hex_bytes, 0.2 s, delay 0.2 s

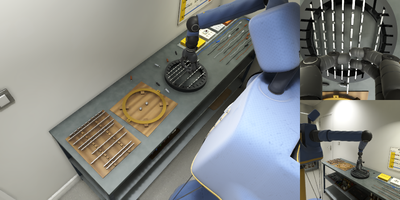R 258 1153 1166, 1 100 1, 74 0 -68, 0, tips 0 -10 158, 15 9 161, -15 9 161. Camera 1233, 0 79 62, 100 0 0

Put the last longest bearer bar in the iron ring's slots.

8077FD80B800800801FFF800800800800800800800800800
